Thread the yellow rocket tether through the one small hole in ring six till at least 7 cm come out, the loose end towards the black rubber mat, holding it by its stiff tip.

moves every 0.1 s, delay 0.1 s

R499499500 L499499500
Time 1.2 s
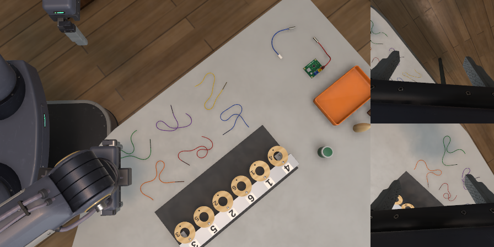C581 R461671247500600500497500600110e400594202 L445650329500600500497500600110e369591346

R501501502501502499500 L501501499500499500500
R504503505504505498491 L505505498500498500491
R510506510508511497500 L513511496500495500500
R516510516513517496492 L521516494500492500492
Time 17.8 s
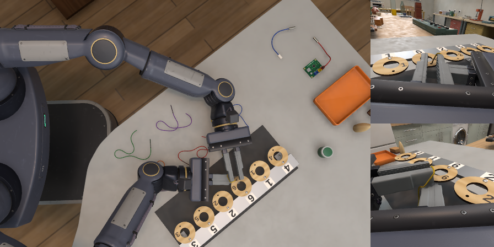C581 R533711243599511498498500400000e446657189 L531704243518500402402500482015e449680323

R495510501500500508500 L498495512501500500503
R490513501500500511500 L496491517502500500508
R484509501501500511500 L494487517503500501500
R478507501501500510500 L494485520505500501516
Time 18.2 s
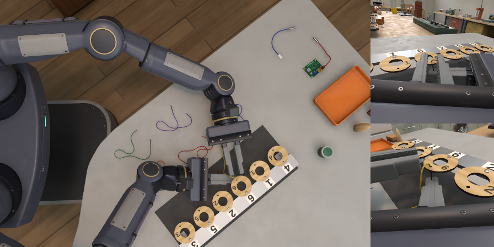C581 R531716243597523498498500400000e446655189 L530702247519502402402500481022e449677328

R474506500500500509500 L495484521506500501500
R473506501500500509500 L495484520506500501507
R472505501500500509500 L495484520505500501500
R474505501500500508500 L496487516504501501500
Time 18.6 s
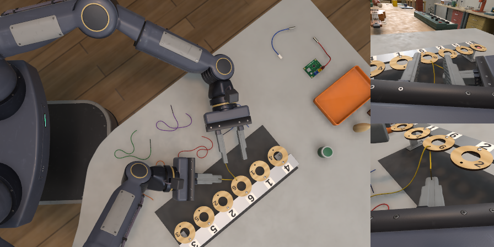C581 R520719243593536498498500400000e444650186 L529696256519510402402500481038e447666337

R475505501500500508500 L497491511503501500500e498494506
R479505501500500507500 L498495506502500500500
R484503500500500505500
R491502500 L499498500500500500503
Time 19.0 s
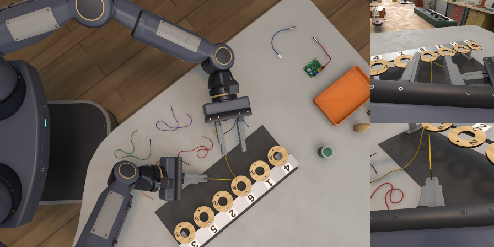C581 R511721243589545498498500400000e442646185 L528693260519514403402500481038e446662341

R496500500
hold
hold
hold
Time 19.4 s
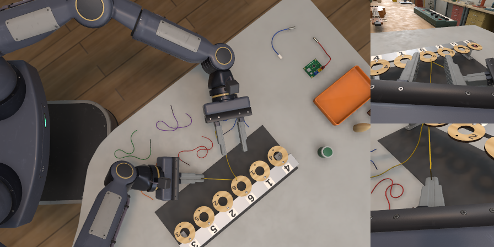C581 R509721243589546498498500400000e442645185 L528693260518514403402500481041e446661341

hold
hold
hold
hold
R499499500500500500515
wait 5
R499499500500500500504
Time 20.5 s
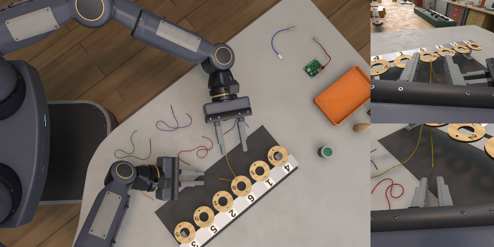C581 R509721243589547498498500400015e442645185 L528693260518514403402500481041e446661341

R497499500
R493498500500500500510
R488494500
R483489500500501500511
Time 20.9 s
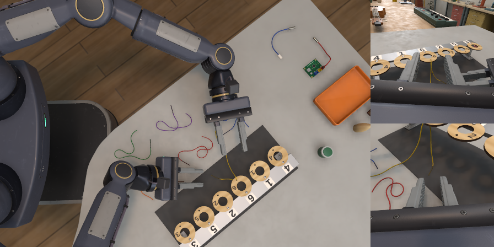C581 R508721243588547498498500400029e442645185 L528693260518514403402500481041e446661341

R479483501
R478477501500500500507
R479474501
R481475500500500500503
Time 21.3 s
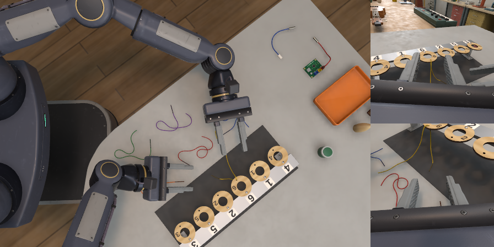C581 R501715244588547498498500400047e439639184 L528693260518514403402500482041e446661341

R486481501
R491487501
R495494500
R498497500
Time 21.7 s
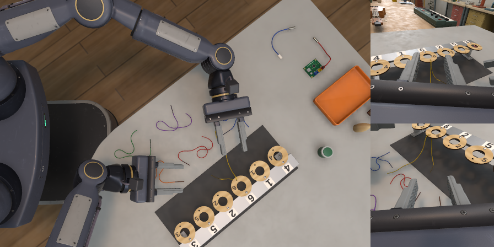C581 R495707244588547498498500400050e435632183 L528693260518514403402500482041e446662341

hold
hold
hold
hold
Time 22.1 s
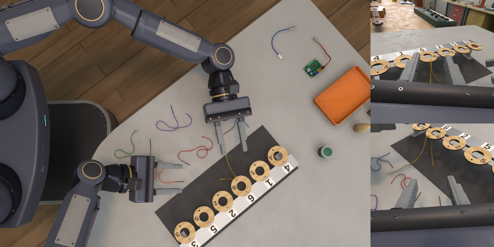C581 R495706244588547498498500400050e435632183 L528693260518514403402500481041e446662341

hold
hold
hold
hold
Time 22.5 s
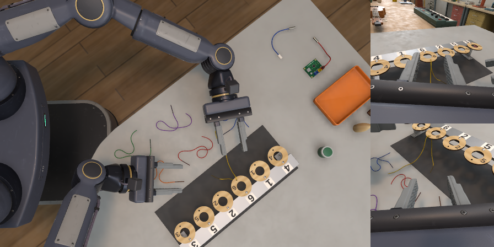C581 R495706244588547498498500400050e435632183 L528693260518514403402500481041e446661341

done
